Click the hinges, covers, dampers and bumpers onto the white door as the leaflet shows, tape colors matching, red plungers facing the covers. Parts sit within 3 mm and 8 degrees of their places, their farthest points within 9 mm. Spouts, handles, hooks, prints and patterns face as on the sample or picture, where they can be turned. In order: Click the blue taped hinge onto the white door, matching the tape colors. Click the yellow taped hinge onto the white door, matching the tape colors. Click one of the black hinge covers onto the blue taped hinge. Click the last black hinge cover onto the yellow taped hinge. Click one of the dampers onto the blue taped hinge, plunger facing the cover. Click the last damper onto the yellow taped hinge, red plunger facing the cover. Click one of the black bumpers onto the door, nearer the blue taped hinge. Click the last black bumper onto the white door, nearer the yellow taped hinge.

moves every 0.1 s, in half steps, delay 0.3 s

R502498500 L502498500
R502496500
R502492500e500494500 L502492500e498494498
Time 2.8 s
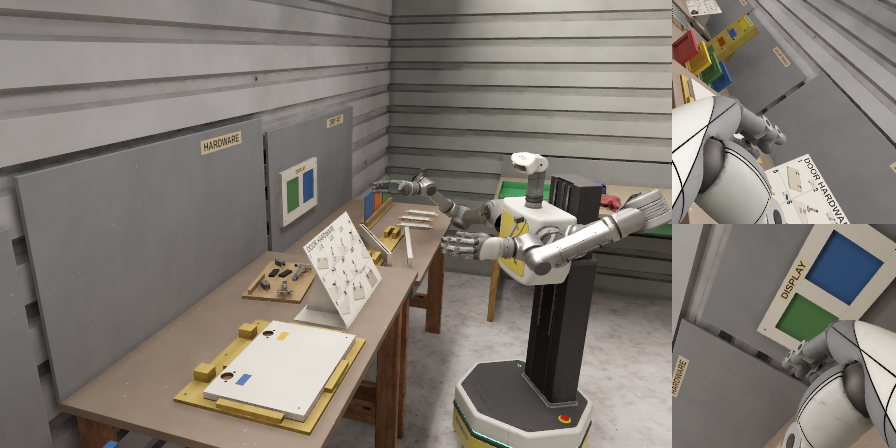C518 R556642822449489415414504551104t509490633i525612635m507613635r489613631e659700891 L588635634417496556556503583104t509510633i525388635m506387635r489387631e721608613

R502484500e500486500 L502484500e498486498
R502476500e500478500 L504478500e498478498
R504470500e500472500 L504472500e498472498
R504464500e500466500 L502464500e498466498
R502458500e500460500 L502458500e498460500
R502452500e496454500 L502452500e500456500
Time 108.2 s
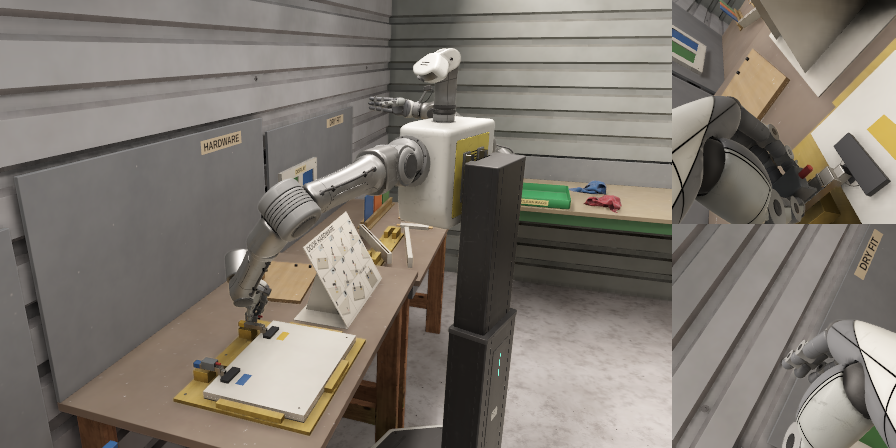C518 R540547785403489477477504597104t509490633i525612635m507613635r489613631e661605758 L439681598477597510466502406017t516466634i526433635m507433635r489454560e476578516

Lt501478493
Lt501478492
L502498500t501478492
Lt501478493
L502498500t501479493
Lt501479493
Lt501479493
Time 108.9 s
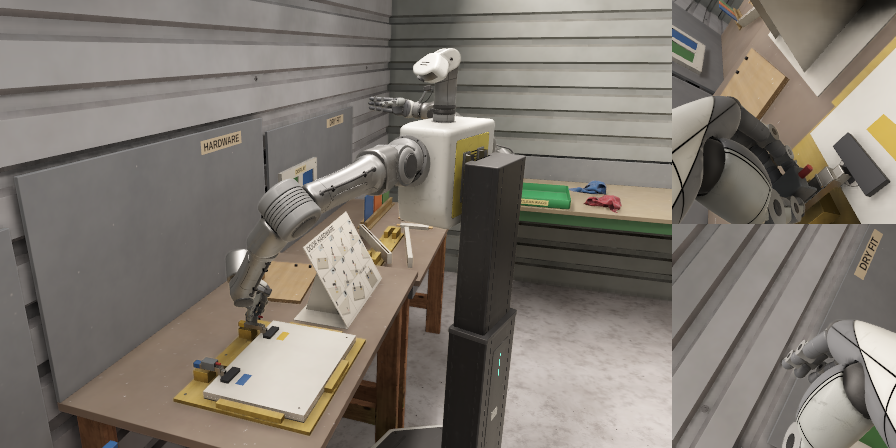C518 R540547785403489477477504597104t509490633i525612635m507613635r489613631e662605758 L439681599477597510466502406017t516466634i526433635m507432635r489454560e476578516

Lt501479493i498511497
L502502500502498502500t501479493
L500506500502498504500t501479493
L502508500t501479493m499509496
L502510498t501480493
L502510498t501480494m500509497
L500510498t501480494
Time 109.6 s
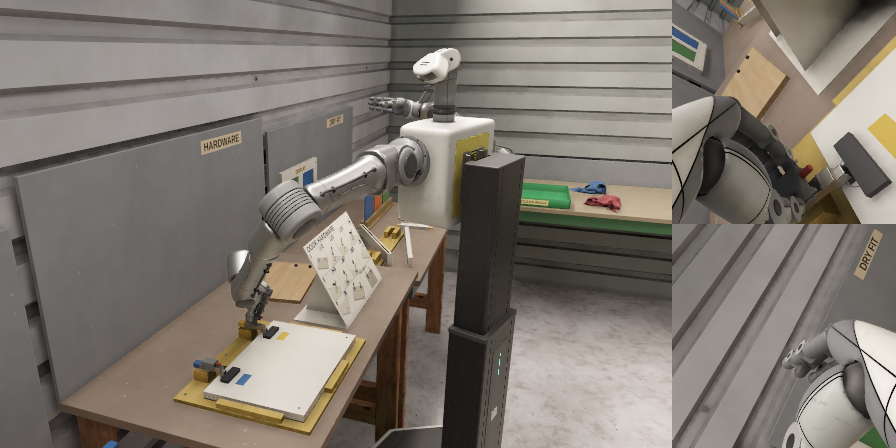C518 R540547785403489477477504597104t509490633i525612635m507613635r489613631e662605758 L439682599475596511467502406017t516466634i526433636m507432635r489454560e477580516

L500508500t501480494i499510497
L502506500t501481494
L502504498t501482494m499508496
L502506498t500483495i498509497
Lt500483495m499508497
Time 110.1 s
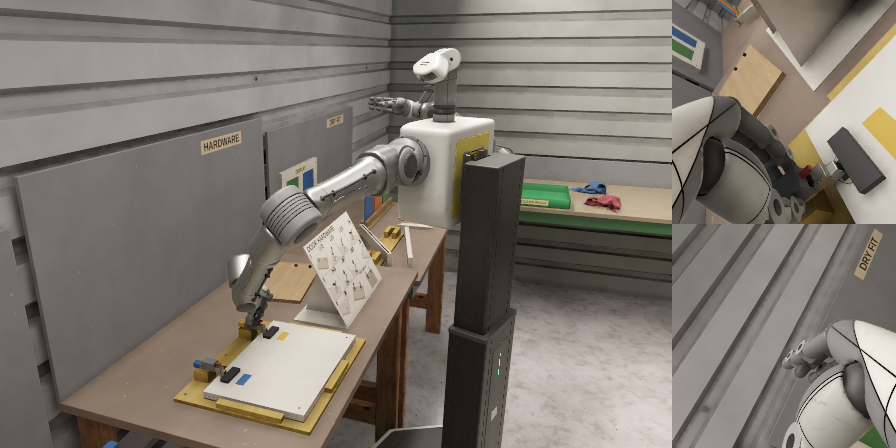C518 R540547785403489477477504597104t509490633i525612635m507613635r489613631e662605758 L439685599475596511467502406017t516466634i526433636m507432635r489454560e477582516

Lt500483494
Lt501482494
Lt501482494
Lt501480494i499510497m500509497
L502502498t501480494
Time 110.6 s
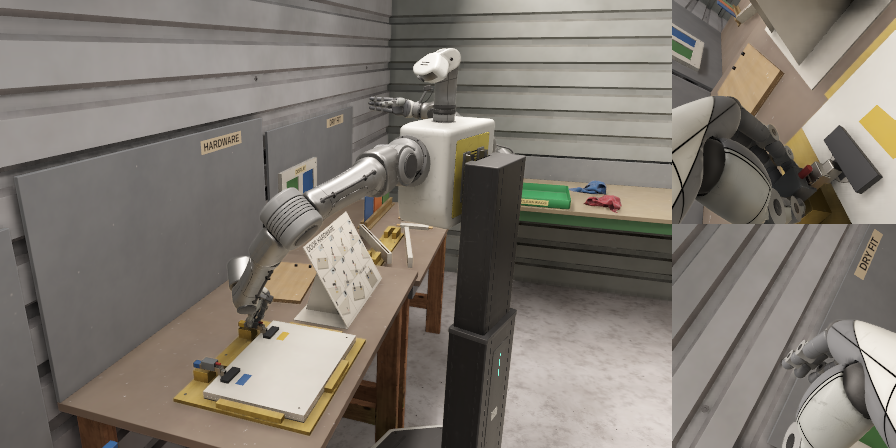C518 R540547785403489477477504597104t509490633i525612635m507613635r489613631e662605758 L439686599475596510467502406018t516466634i525433636m506432635r489454560e477583516

L502506498t501480493m500509496
L502510498t500481494
L502514498t500481494m500508497
L502516498t501481494
L500518498t501480493
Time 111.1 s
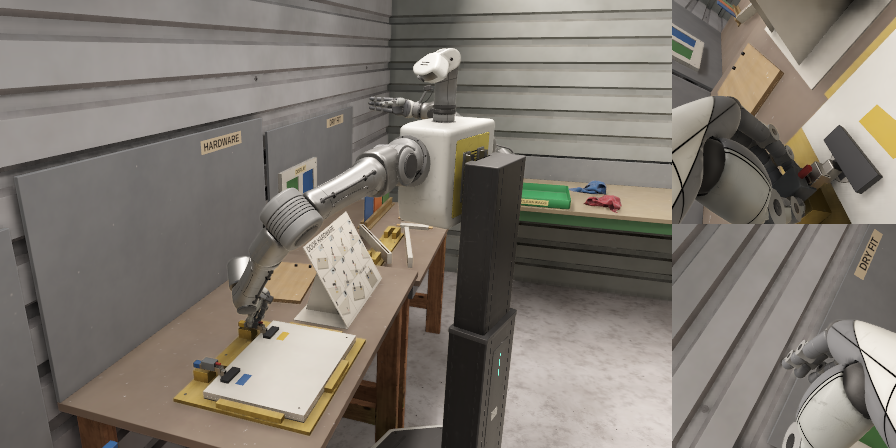C518 R540547785403489477477504597104t509490633i525612635m507613635r489613631e662605758 L439686599475596511467502406017t516466634i526433636m507433635r489454560e477583516

Lt501479493m499508497
Lt502477493i498510497m499509497
L502516496t503475491i498511496m499510496
Lt503474491i498512496
Lt503474491
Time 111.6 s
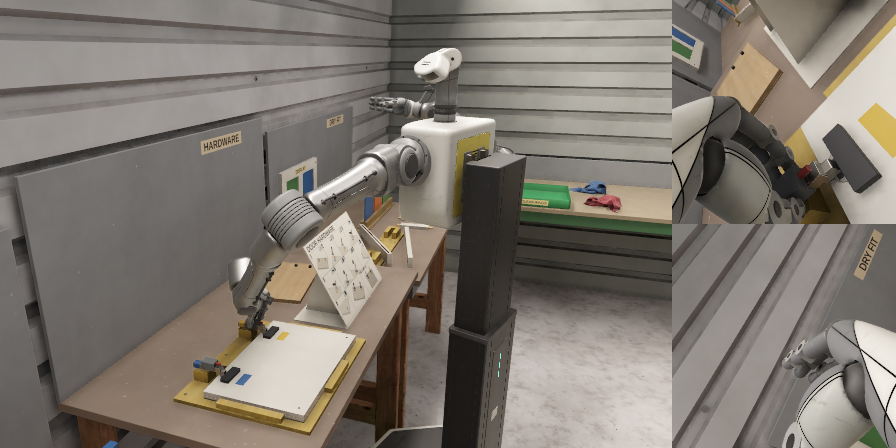C518 R540547785403489477477504597104t509490633i525612635m507613635r489613631e661605758 L439687599474596511467501406017t516467634i525434635m506434634r489454560e477584517

L500510496t503473491i498512496m500511496
L500504496t503473490
L502500498t503473491
L502498498t503474491
L502496498t503474491i498512496m500510495
L502494498t502476492i498511496
L502494498t502477492
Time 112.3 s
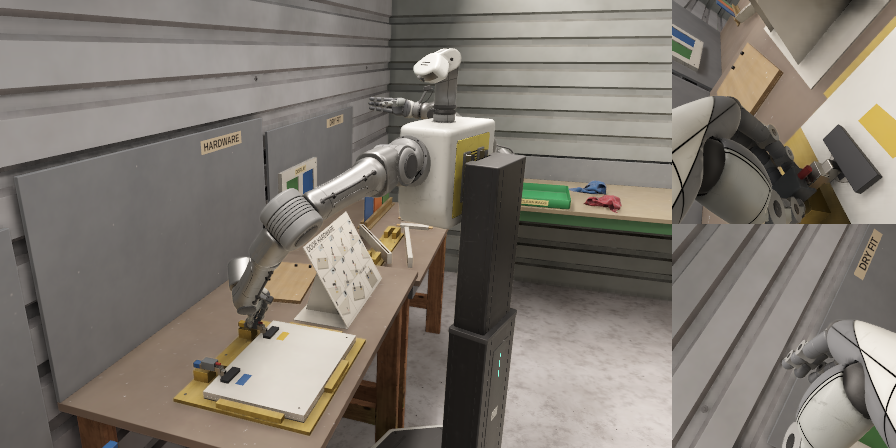C518 R540547785403489477477504597104t509490633i525612635m507613635r489613631e661605758 L439687599475596510467501406017t516467634i525434635m507433635r489454560e477583517

Lt502479493m499510496
Lt502479493
Lt502479494i499511497
Lt502484496i499508498m499507497
L502498498t500495499i499503499m500503499
Lt500500499i499500500m501500500
Lt500501500
Li500499500m500499500
Lt500500499
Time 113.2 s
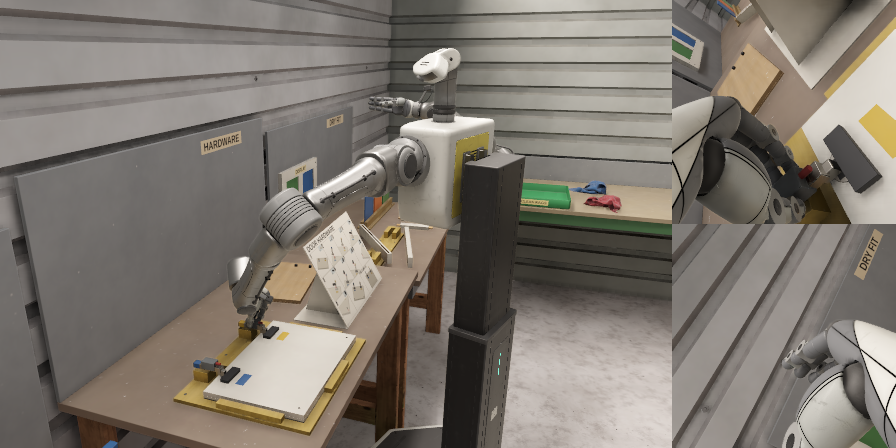C518 R540547785403489477477504597104t509490633i525612635m507613635r489613631e662605758 L439686599475596511467502406020t516468634i525432636m507432636r489454560e477583516

Lt500502499i500497499m499497499
Lt499507499i500494499m500494499r500501503
L502496500t499509500i500491500m500491500r500502506
L502480500t498510500i500489500m500490500r500503507
L502462500t499508500i500492500m500492500r500501506
L502456498i500495500m500495500r500500505
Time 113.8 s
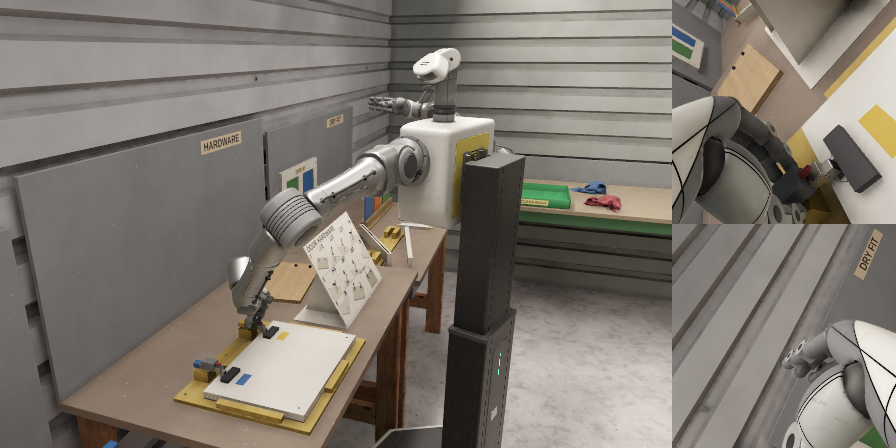C518 R540547785403489477477504597104t509490633i525612635m507613635r489613631e662605758 L439686599475596510467502406034t514475634i525425635m507424635r489455564e477583516

L502462498
L502478498
hold
hold
hold
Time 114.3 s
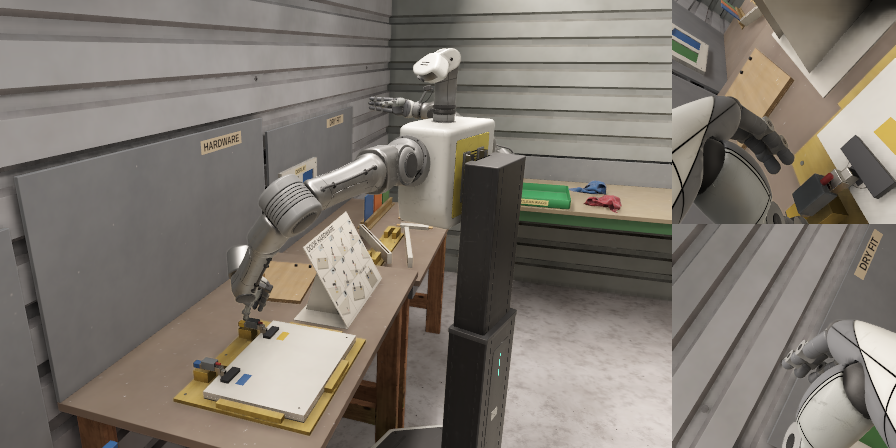C518 R540547785403489477477504597104t509490633i525612635m507613635r489613631e662605758 L439678599475596510467501406050t513482634i525416635m507416635r489456571e477575516

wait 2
Lt499503501i499496501m499505498
Lt498511502i497486502m498522487
Lt497519501i495478500m499534466
Lt497522498i494479498m501527456
Lt498516497i494487497m501513467
Lt499508498m501502482
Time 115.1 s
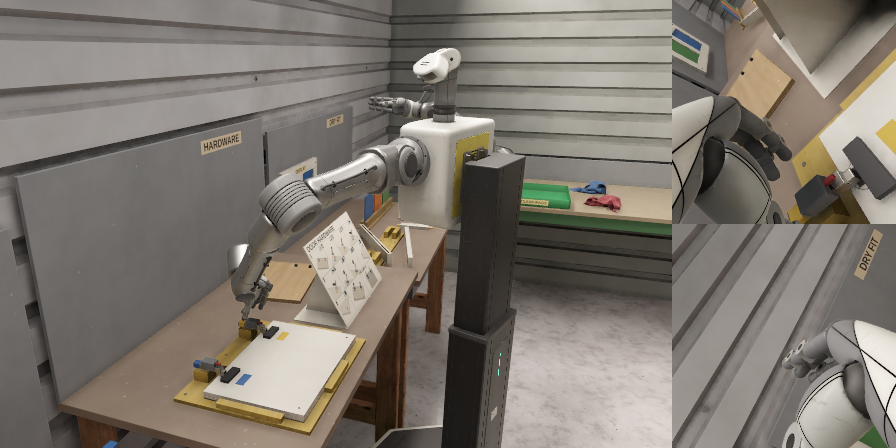C518 R540547785403489477477504597104t509490633i525612635m507613635r489613631e662605758 L439678599475596510467502406057t511494635i522401637m505441618r489456571e477575516

Lm500500492
Lt500501500
hold
hold
L506484515498504502500t501495501i500499500
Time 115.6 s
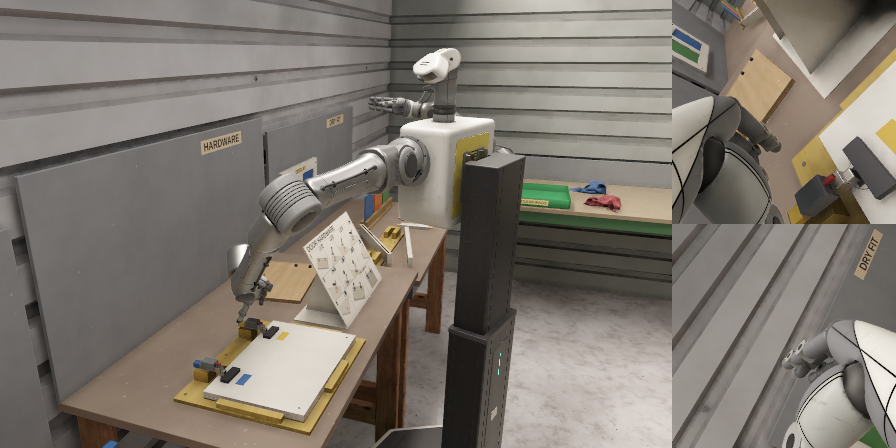C518 R540547785403489477477504597104t509490633i525612635m507613635r489613631e662605758 L439678599475596510467502406071t509510633i516392636m506453581r489456571e477575516

L510470533496510503500t501491501i500502500
L517464560495514505500t502489501i500506500
L524466583498520504500t502490500i500509499
L529472598498522504500t502490498i500509499
L530478602500524504500t502490495i500509497
L532482605500524504500t503490492i500509493
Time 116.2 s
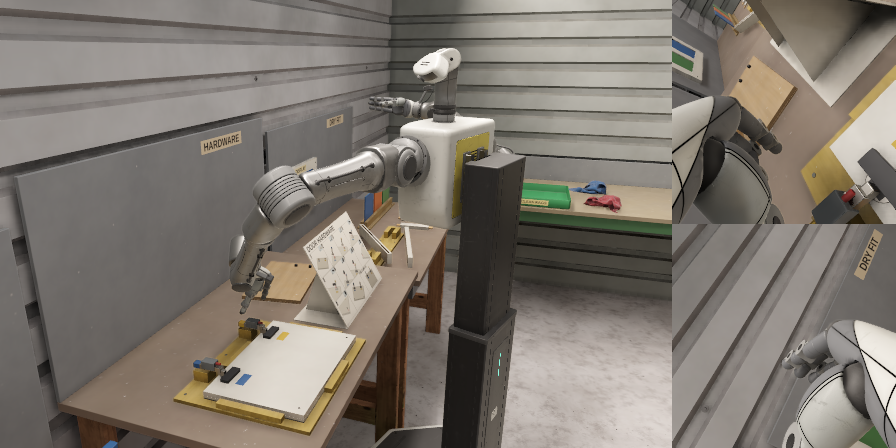C518 R540547785403489477477504597104t509490633i525612635m507613635r489613631e661605758 L442673608473596510460498408058t510499634i516398636m506453581r489456571e470571521

L532484607502526502500t503491491i500510491
L532488607502526500500t502491493i500509491
L532492607502524500500t502491497i501509496
L532494607502524500500t501493499i501509498
L532496607502526500500
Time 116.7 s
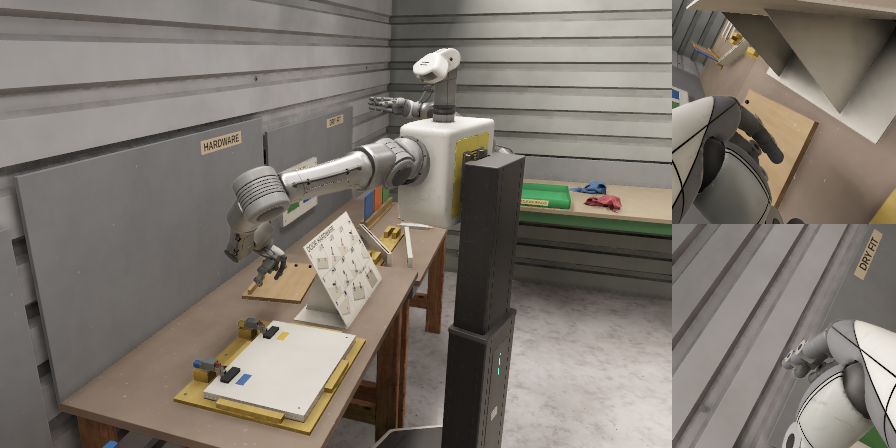C518 R540547785403489477477504597104t509490633i525612635m507613635r489613631e662605758 L449668635472595516441496419032t514482624i517415627m506453581r489456571e456578538

L530500606502526500500t500497500i500505500
L530500606502524500500t500497500i500505500
L530502606500524500500t500497500
L532504607500524500500i500501500
L530506606500524500500t500496499i500504499m500500499
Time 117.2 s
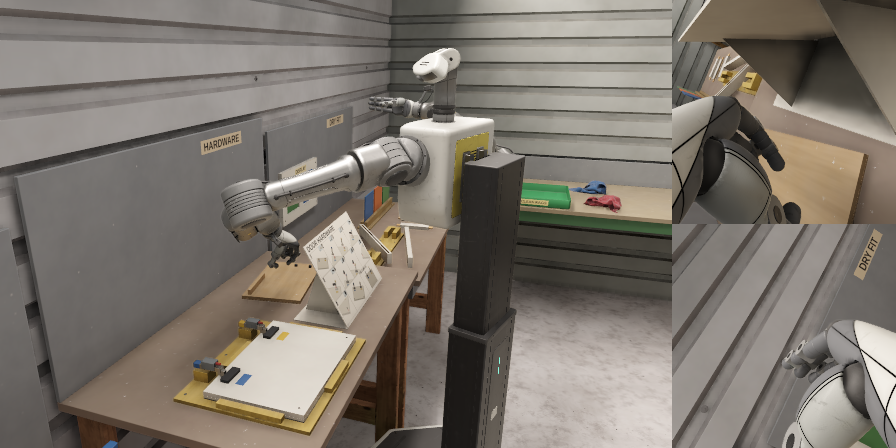C518 R540547785403489477477504597104t509490633i525612635m507613635r489613631e662605758 L457668664476594523424496435018t516474622i517426624m506453581r489456571e445589562

L530508604500524500500t500499500i500501500m500499500
L530512604500524500500t500498500i500502500
L528516602500524498500i500499500m500500501
L528520602500524498500
L528522602500524500500
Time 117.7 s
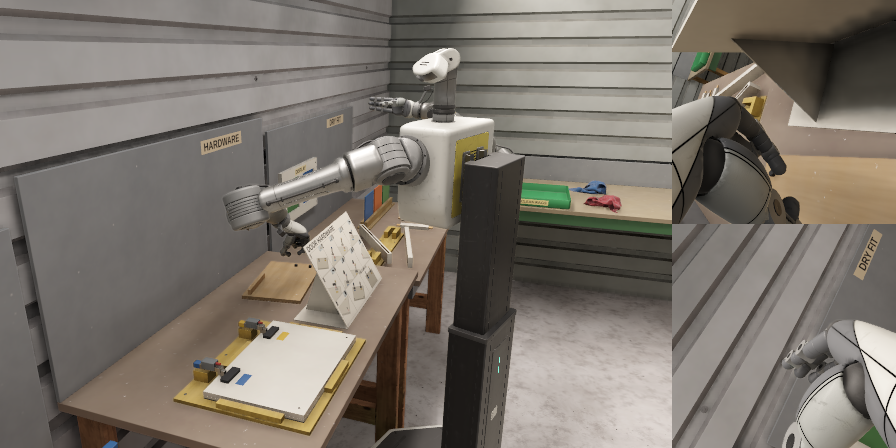C518 R540547785403489477477504597104t509490633i525612635m507613635r489613631e662605758 L464670692482595526412496453013t516470622i518430624m506453580r489456571e442599591

L528530600500524500500i500501500
L525538596502524498500
L521548577502522498500
L515552556502518498500
L507548529502512500500
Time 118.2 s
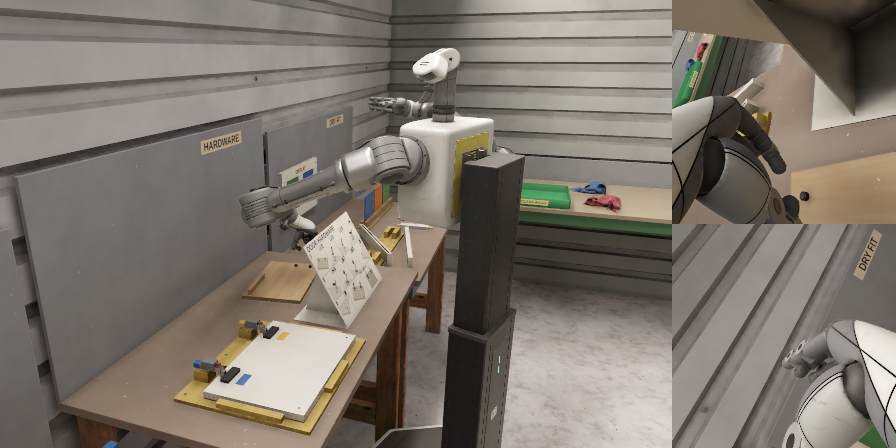C518 R540547785403489478477505597104t509490633i525612635m507613635r489613631e662605758 L472677720490595529404498474012t516469622i518429624m507453581r489456571e451608623

L503540508502506500500
L500522498
hold
hold
hold
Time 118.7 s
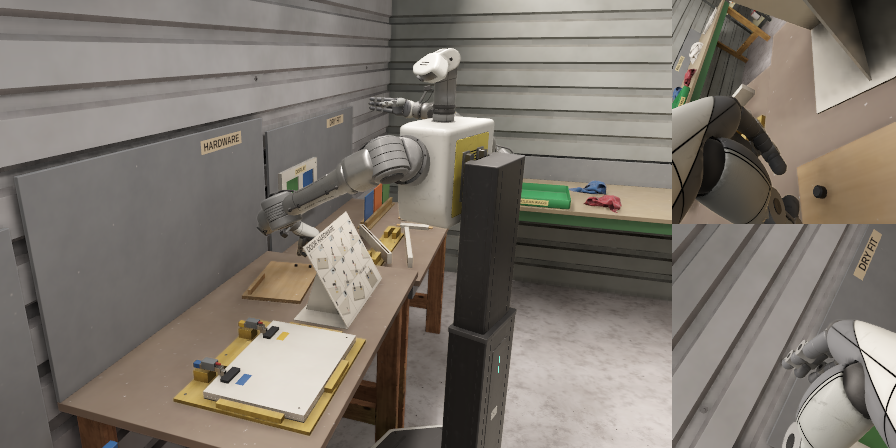C518 R540547785403489477477504597104t509490633i525612635m507613635r489613631e662605758 L475689731496595530401500486012t516469622i518429624m507453580r489456571e460615635

hold
hold
L498498496
L499498494
hold
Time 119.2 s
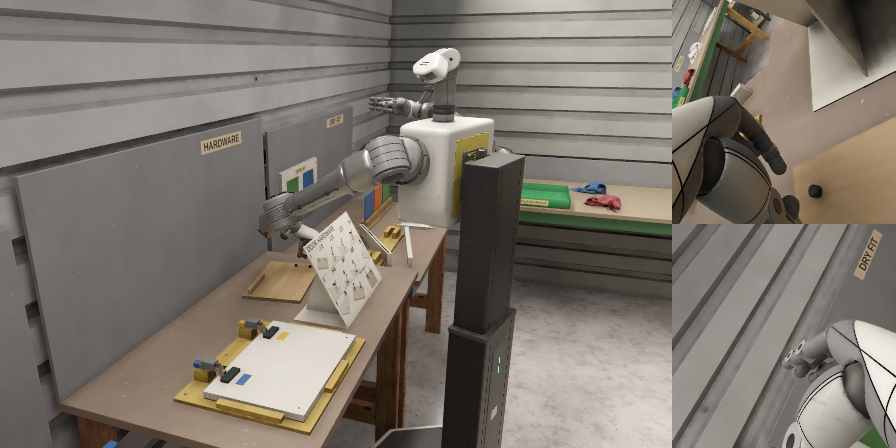C518 R540547785403489477477504597104t509490633i525612635m507613635r489613631e662605758 L475689731495595531401500486012t516469622i518429624m507453580r489456571e460615635

hold
hold
L500512498
L500524498
L500532498
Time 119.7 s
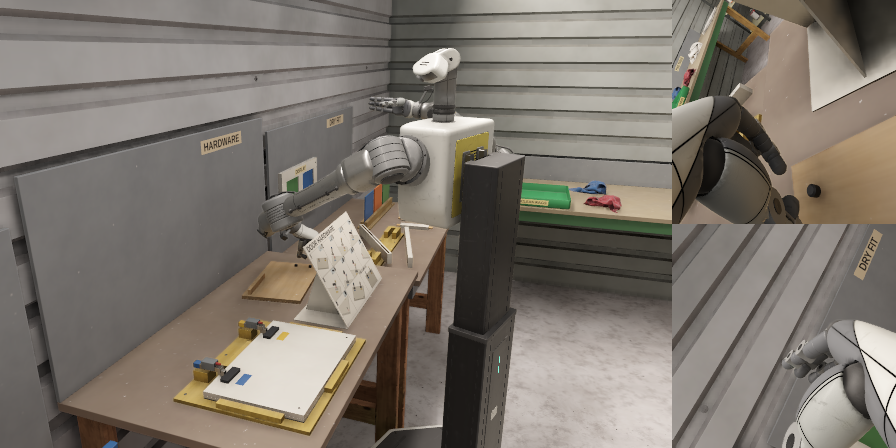C518 R540547785403489477477504597104t509490633i525612635m507613635r489613631e662605758 L474689730495595531401500486012t516469622i518429624m507453580r489456571e460615635

L502530498
L500524496
L500516496
hold
hold
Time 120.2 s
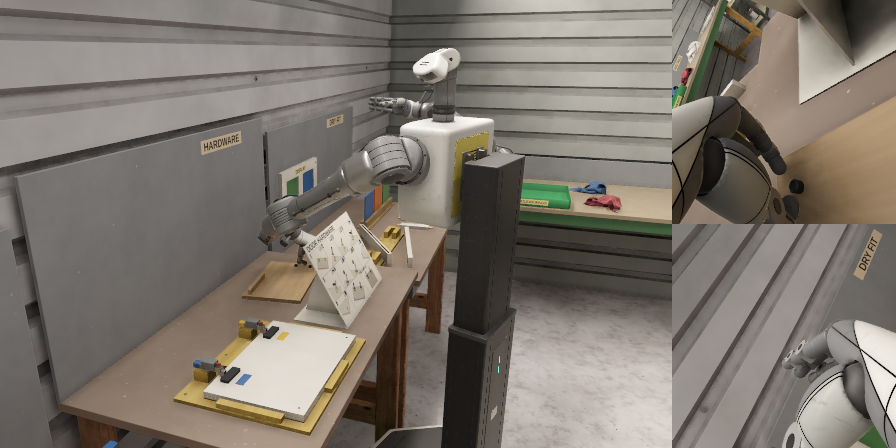C518 R540547785403489477477504597104t509490633i525612635m507613635r489613631e662605758 L474697730496595530401500486012t516469622i518429624m507453580r489456571e464619637

L500500496
hold
Lt500499500i500501500
Lt501495500i501504500
hold
Lt501495500
Lt501495500i500504501
hold
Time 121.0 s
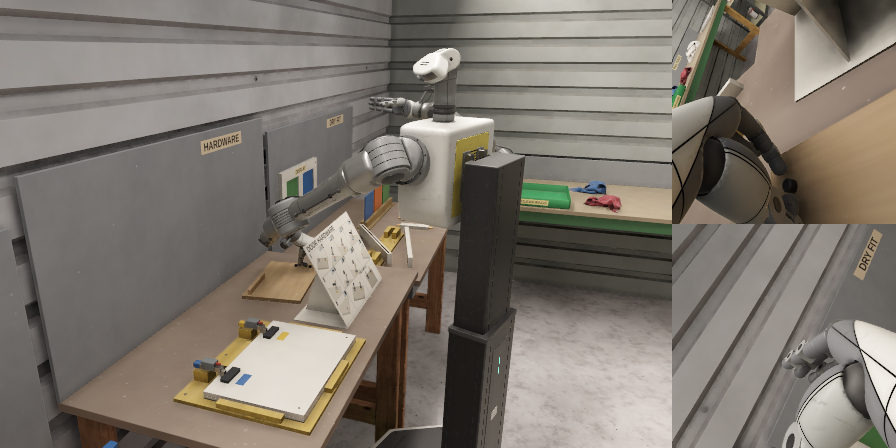C518 R540547785403489477477504597104t509490633i525612635m507613635r489613631e662605758 L475698730496595531401500486006t517465622i519432623m507453580r489456571e464619637

Lt500501500i500504501
Lt500499499i500501499m500500499
Lt500497499i500501499m500500497r500500498
Li500502499m500500497r500500497
Lm500500497r500500497
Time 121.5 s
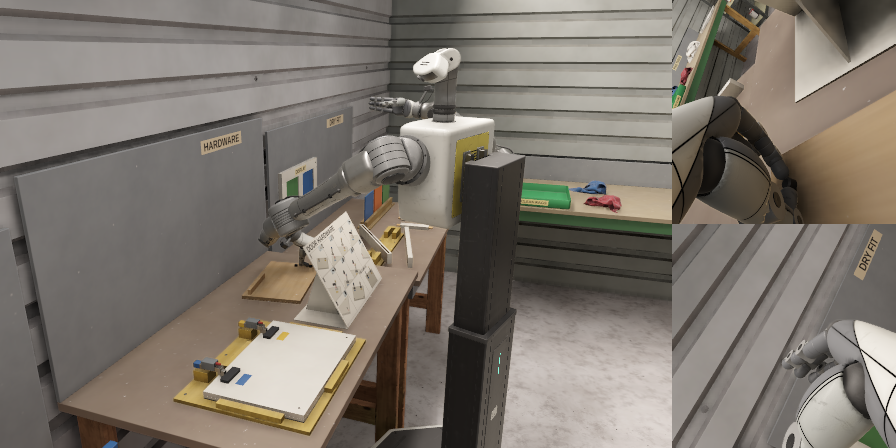C518 R540547785403489477477504597104t509490633i525612635m507613635r489613631e662605758 L475698730496595531401500486002t518463622i519436624m507453580r489456571e464619637

Lm500500497r500500497
hold
hold
L500498496
L500494496
L500490498
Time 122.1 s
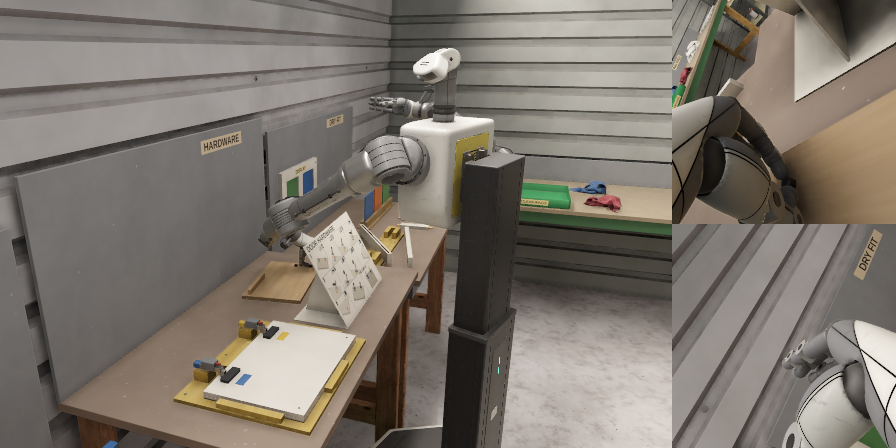C518 R540547785403489477477504597104t509490633i525612635m507613635r489613631e662605758 L474698730495595531401500486000t518461622i519436623m507453575r489456566e464619637

L498482498
L493470495
L483460488500504502500
L461454469498510502500
L443452451498516504500
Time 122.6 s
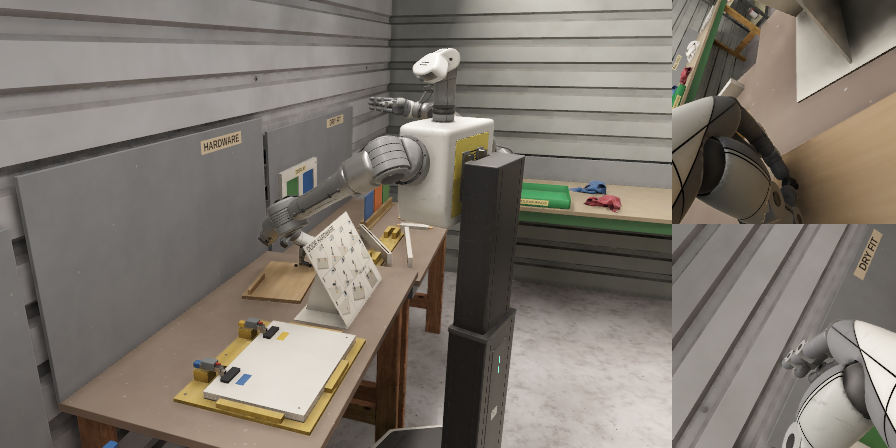C518 R540547785403489477477504597104t509490633i525612635m507613635r489613631e662605758 L474696730495595530401500486000t518461622i519436623m507453575r489456566e462618636

L438456428495518505500
L444460415495520505500
L453464404495520505500
L460470398495520505500
L466474393495518505500
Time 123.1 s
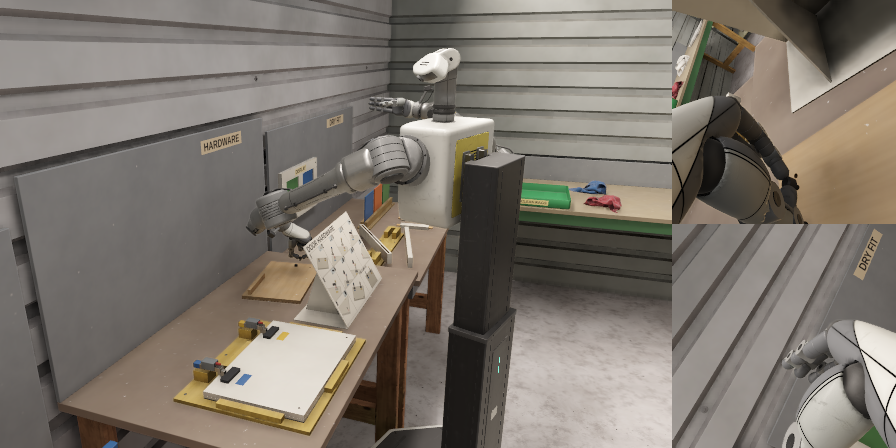C518 R540547785403489477477504597104t509490633i525612635m507613635r489613631e662605758 L462685719495596529400496497000t518461622i519436623m507453575r489456566e452609626

L471478392493520507500
L477482390493520507500
L479484389493520505500
L483486387493520505500
L485486387493520507500
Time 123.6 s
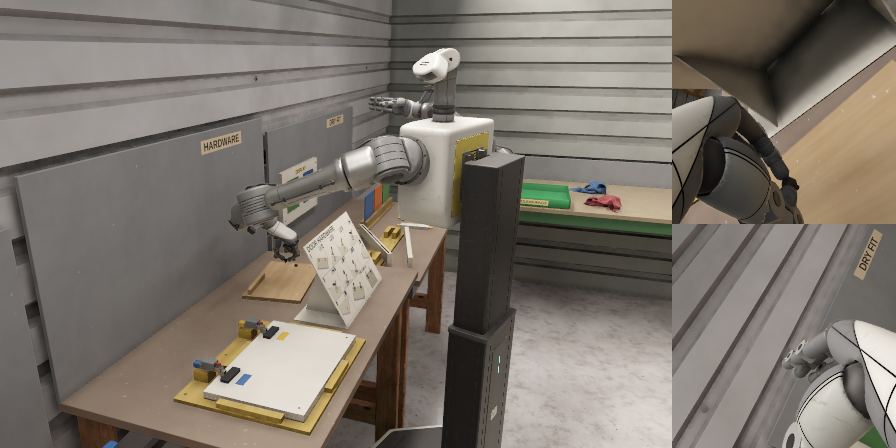C518 R540547785403489477477504597104t509490633i525612635m507613635r489613631e662605758 L453677693494596526402489515000t518461622i519436623m507453575r489456566e443600606

L487488388493520507500
L490490386491520505500
L493492386491520505500
L493494386491518505500
L495494387491520505500
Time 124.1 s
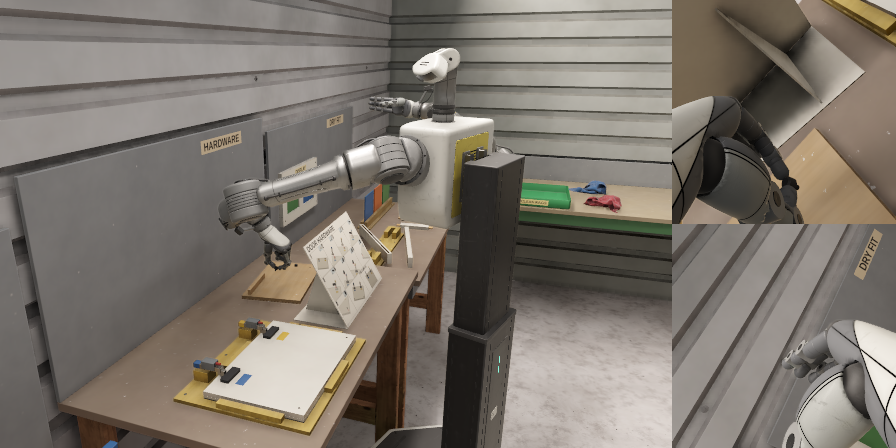C518 R540547785403489477477504597104t509490633i525612635m507613635r489613631e662605758 L449674665492597523407484532000t518461622i519436623m507453575r489456566e441592584

L497494387491520505500
L499496387489520505500
L502496385490520503500
L503498388490520503500
L503498388490520503500
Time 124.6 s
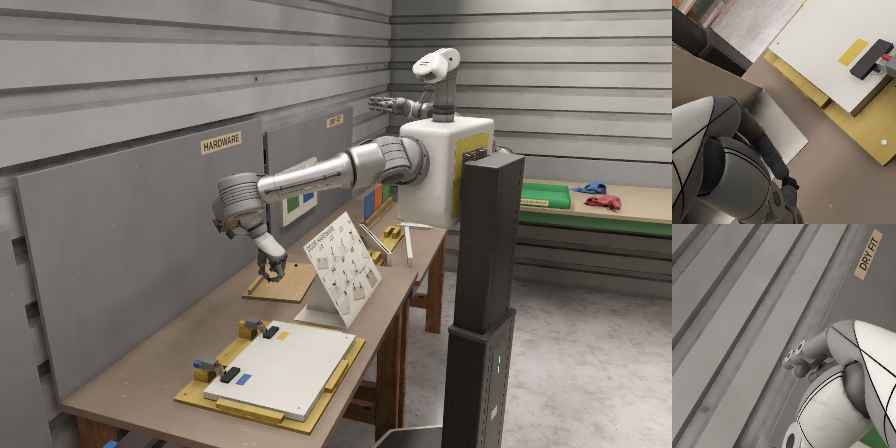C518 R540547785403489477477504597104t509490633i525612635m507613635r489613631e662605758 L447672636490598518414482549000t518461622i519436623m507453575r489456566e443583565

L505500388490520501500
L505500388488520499500
L507500388488520499500
L509500390490520497500
L511502391491520495500
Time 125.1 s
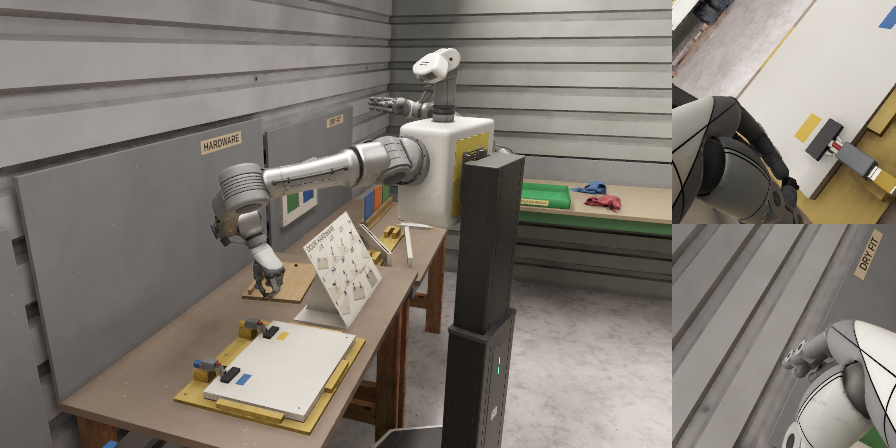C518 R540547785403489477477504597104t509490633i525612635m507613635r489613631e662605758 L448672607491599512425485565000t518461622i519436623m507453575r489456566e449574549

L513502389491520495500
L515504389493520495500
L515504391493520493500
L517506391493520491500
L519506392495520489500
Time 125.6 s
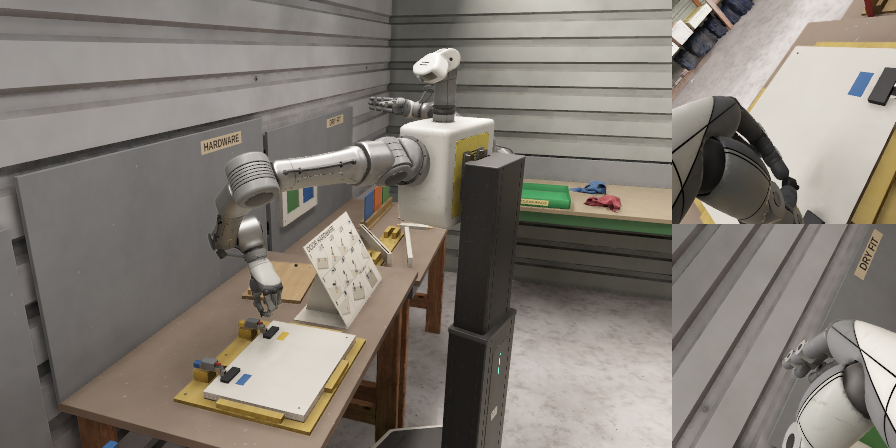C518 R540547785403489477477504597104t509490633i525612635m507613635r489613631e662605758 L450673578496600506438493578000t518461622i519436623m507453575r489456566e457565536

L523508392495520487500
L527510392497520488500
L531512393499520488500
L533514395499520488500
L536516398502520486500
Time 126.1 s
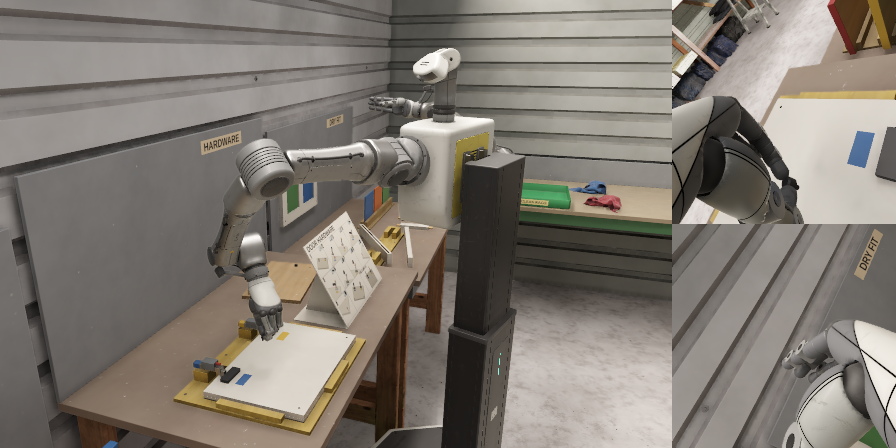C518 R540547785403489477477504597104t509490633i525612635m507613635r489613631e662605758 L455675549506600501453502588000t518461622i519436623m507453575r489456566e465558527

L544520401504520484500
L552522405504520484500
L559526414506520485500
L562530433508516485500
L560530453508514485500
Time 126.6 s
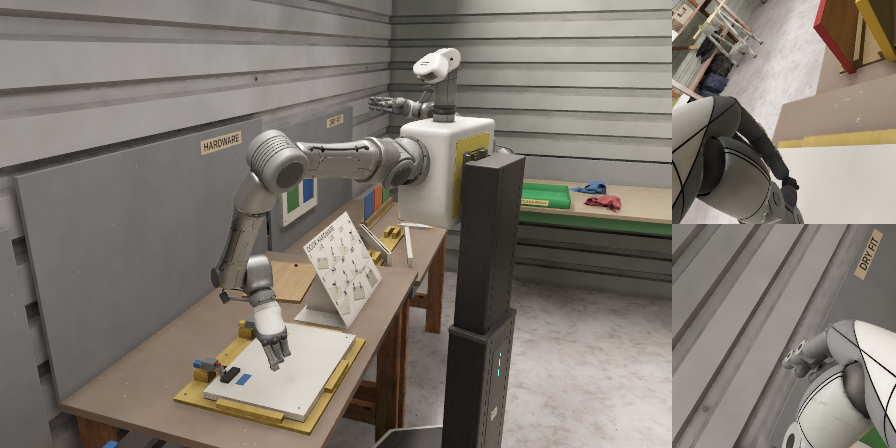C518 R540547785403489477477504597104t509490633i525612635m507613635r489613631e662605758 L465680523519598501471504595000t518461622i519436623m507453575r489456566e471553522

L543530475505510491500e494520501
L521530490502504496500e489524505
L506520499e489518507
L504506500500500498500
hold
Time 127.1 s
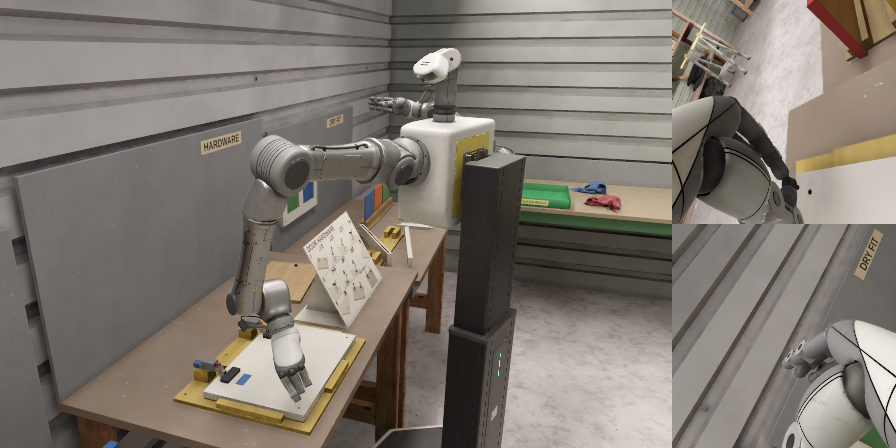C518 R540547785403489477477504597104t509490633i525612635m507613635r489613631e661605758 L479688510530595504483501599000t518461622i519436623m507453575r489456566e472557521

hold
Lt499498500r500499500
hold
hold
L502500502
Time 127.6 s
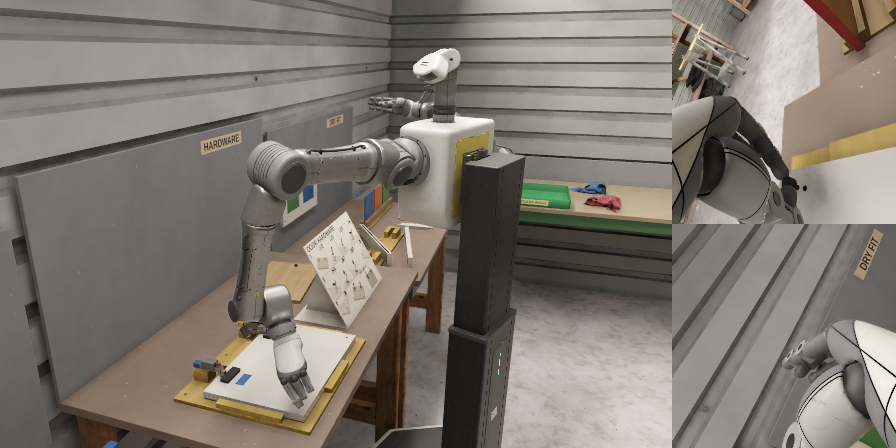C518 R540547785403489477477504597104t509490633i525612635m507613635r489613631e661605758 L480689510531595504483501599000t518461622i519436623m507453575r489456566e471558521

Lt499498500i500503499
Lt499498500
Lt499497499
hold
L502500500498500502500
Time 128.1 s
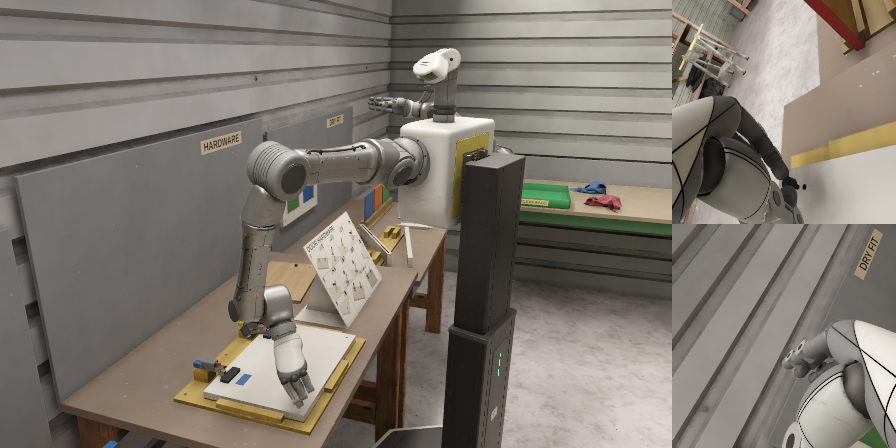C518 R540547785403489477477504597104t509490633i525612635m507613635r489613631e661605758 L479689510531595504483501599000t518461623i519436623m507453575r489455566e471558521

L502504500495502505500
L502506500495502505500
L502506498
L502506498498500502500t499497499
L502508498t499497499
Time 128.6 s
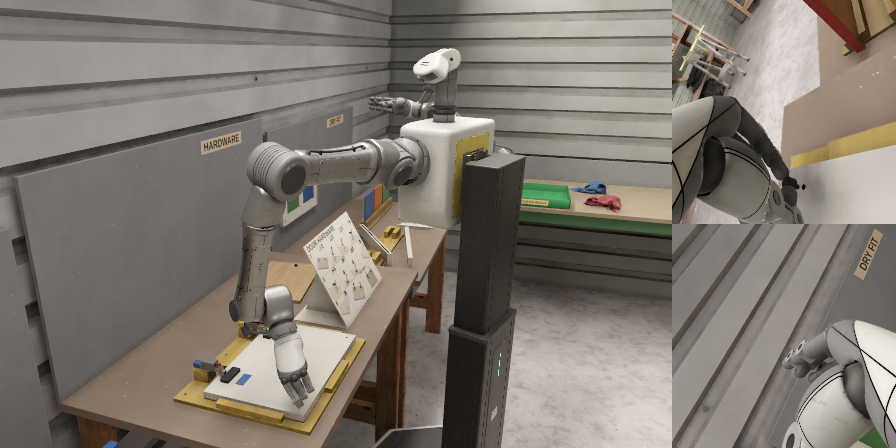C518 R540547785403489477477504597104t509490633i525612635m507613635r489613631e661605758 L479690510529596502484503599000t518461622i519436623m507453575r489455566e470559522

L502508500t499497499
Lt499497499
Lt499497499
Lt499497499
Lt499497499i501503499
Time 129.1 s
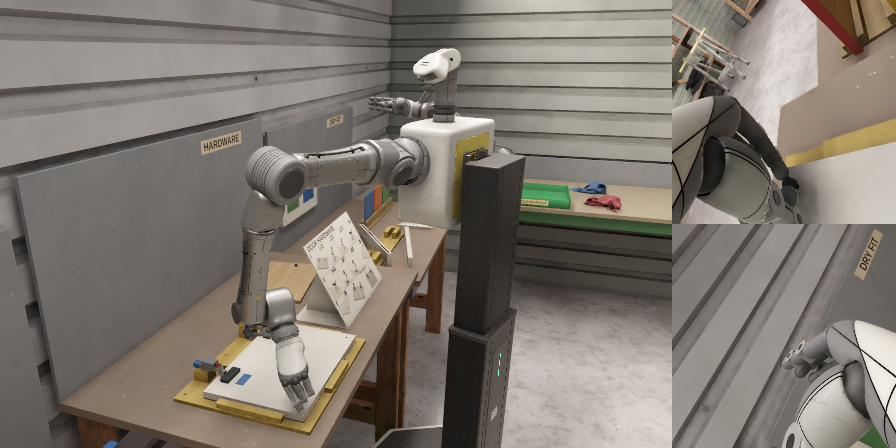C518 R540547785403489477477504597104t509490633i525612635m507613635r489613631e661605758 L479692510528596501484504599000t518461622i519436623m507453575r489455566e470561522

L502500498t499497499
L502504498t499497499
Lt499497499
L502502500t499497499
Lt499497499
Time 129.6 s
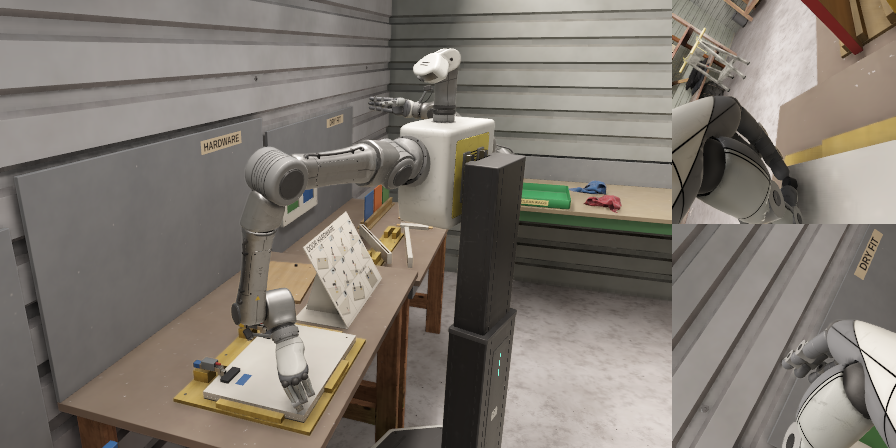C518 R540547785403489477477504597104t509490633i525612635m507613635r489613631e661605758 L479692510528596501484504599000t518461622i519436623m507453575r489455566e470562522

Lt499497499
Lt499497499i500503499
Lt500498499i500502499
Lt500499500i501500500
Lt500501500i500499500
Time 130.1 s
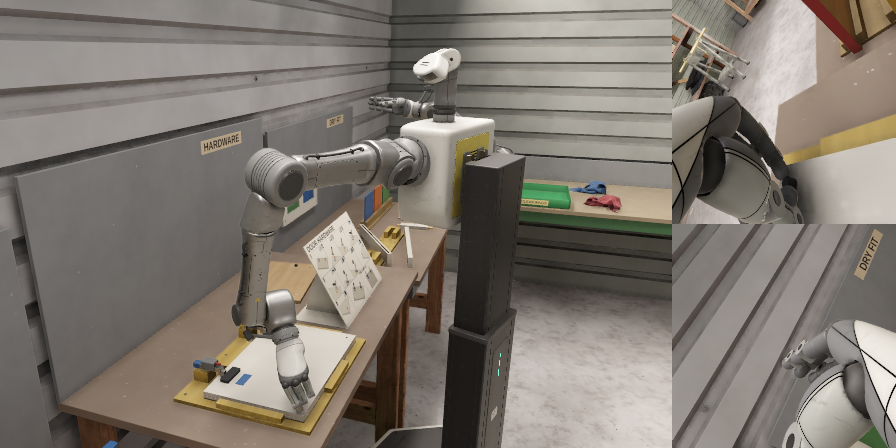C518 R540547785403489477477504597104t509490633i525612635m507613635r489613631e661605758 L479693510528596501484504599000t518461622i519436623m507453575r489455566e469562522

Lt500501500i500499500
Lt500502500i500499500
Li500498500
Lt499505500i499495500
Lt499506500i499495500m500500503r500501502
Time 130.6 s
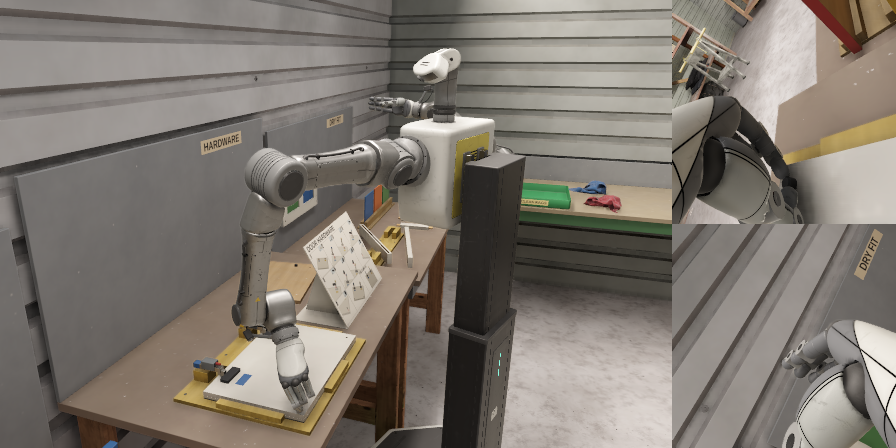C518 R540547785403489477477504597104t509490633i525612635m507613635r489613631e661605758 L479693510528596501484504599002t518462623i519435624m507453575r489455566e469562522

Li499497500m500500504r500501504
Lm500500504
Lr500500503
hold
L502498498
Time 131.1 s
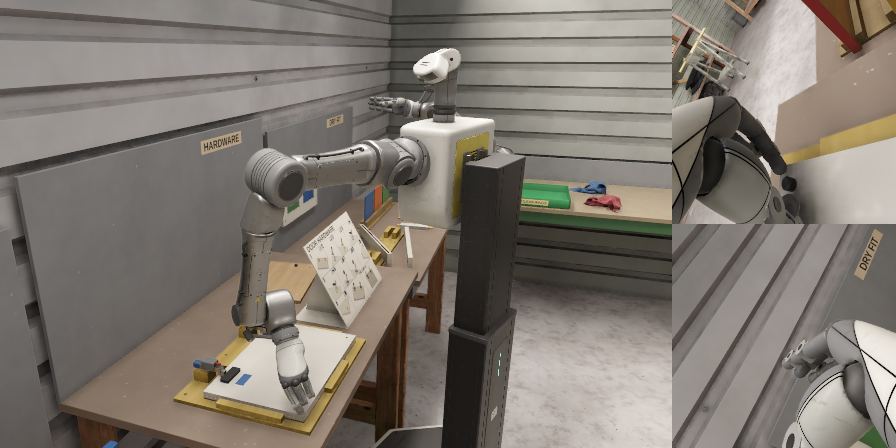C518 R540547785403489477477504597104t509490633i525612635m507613635r489613631e661605758 L479693510528596501484504599011t517468623i518430624m507454579r489456570e469562522

hold
L502494498m500499501
L502484500
L502480504
L501484508
L500492514
L500496518
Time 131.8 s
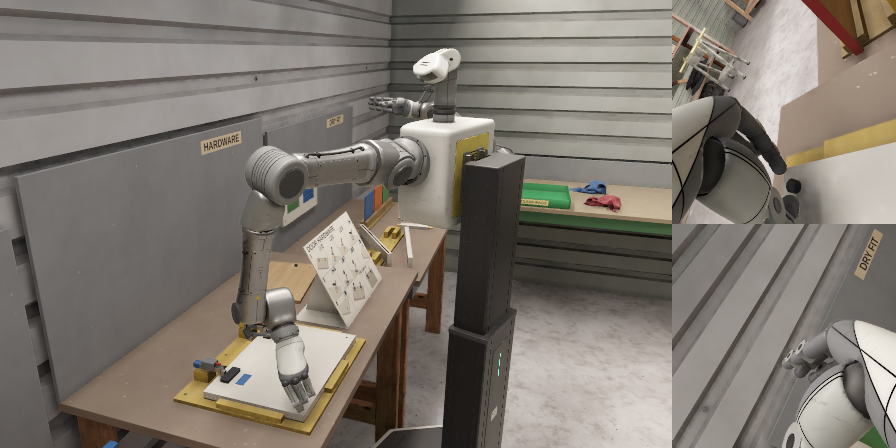C518 R540547785403489477477504597104t509490633i525612635m507613635r489613631e661605758 L479691510528596501484504599011t516469623i518429624m507453580r489456571e470560522

L502502518
L503508510
L502512502
L502510498
L502510500
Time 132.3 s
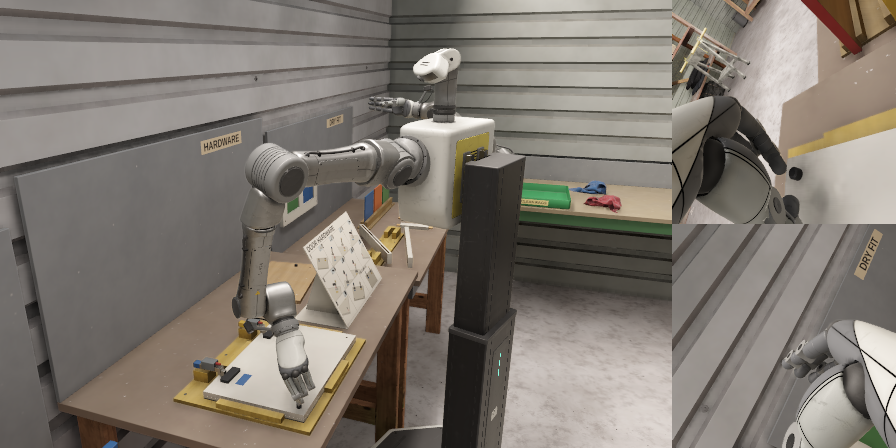C518 R540547785403489477477504597104t509490633i525612635m507613635r489613631e661605758 L479690514528596501484504599011t516469623i518429624m507453580r489456571e470560522

L500512500
L500514500
L500514500i499499503
L500516500
L500520502i499497504
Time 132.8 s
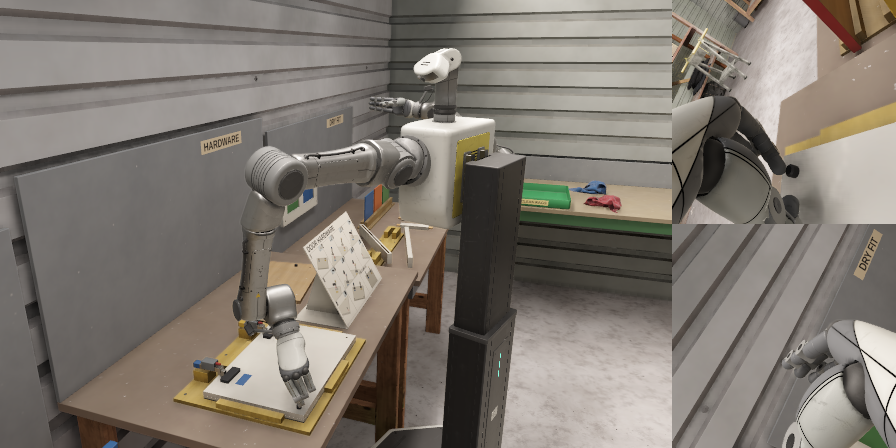C518 R540547785403489477477504597104t509490633i525612635m507613635r489613631e661605758 L480692514528596500484505599011t516469623i518431621m507453580r489456571e469562523

L500520502
L498520502i499495505
Li499495506
hold
Li498494507
